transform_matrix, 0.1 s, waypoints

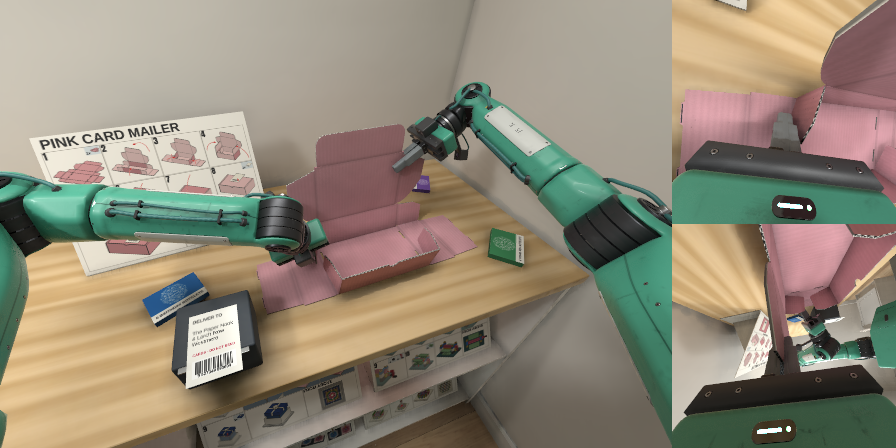R 721 -97 184, -36 76 -55, -91 -42 1, 3. L 576 97 30, 52 -10 -85, 32 -90 30, 0. Base. Camera 140 6 489, 76 5 -64, 7 -100 0
right matrix: 0.219 -0.909 -0.355 0.721 -0.502 -0.417 0.758 -0.097 -0.837 0.012 -0.547 0.184; gripper: 0.003
left matrix: 0.793 0.324 0.516 0.576 0.429 -0.898 -0.095 0.097 0.433 0.297 -0.851 0.030; gripper: 0.000
base: 0.000 0.000 0.000

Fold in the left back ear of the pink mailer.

right matrix: 0.217 -0.907 -0.362 0.720 -0.500 -0.422 0.756 -0.096 -0.838 0.017 -0.545 0.179; gripper: 0.000
left matrix: 0.861 0.396 0.318 0.588 0.389 -0.917 0.088 0.068 0.327 0.048 -0.944 0.029
